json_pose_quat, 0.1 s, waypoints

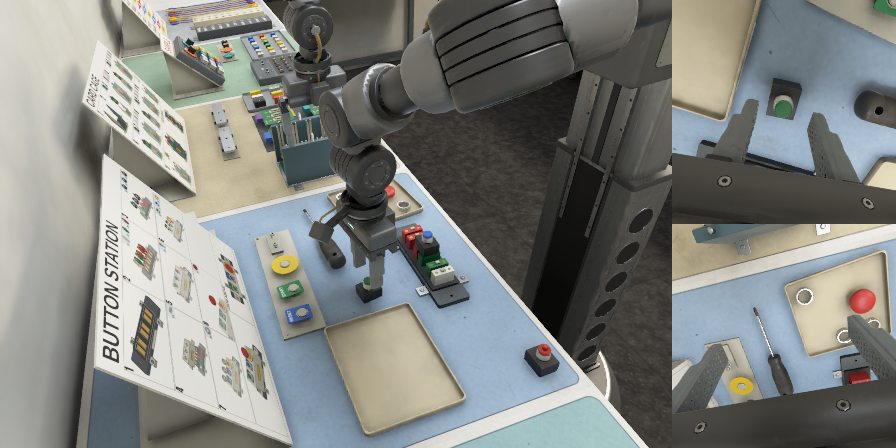R 467 -196 171, 0 0 -100, -100 7 0, 110. L 499 88 58, 0 -1 -100, 8 -100 0, 46. Base. Camera 723 616 617, -25 -74 -62, -92 37 -8
{"right": {"position": [0.467, -0.196, 0.171], "rotation": [0.000, 0.683, -0.731, 0.001], "gripper": 0.110}, "left": {"position": [0.499, 0.088, 0.058], "rotation": [0.002, 0.999, 0.042, -0.002], "gripper": 0.046}, "base": [0.000, 0.000, 0.000]}

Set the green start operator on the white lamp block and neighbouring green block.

{"right": {"position": [0.467, -0.196, 0.172], "rotation": [-0.001, 0.685, -0.728, 0.001]}, "left": {"position": [0.499, 0.088, 0.023], "rotation": [0.003, 0.999, 0.044, 0.000], "gripper": 0.047}}
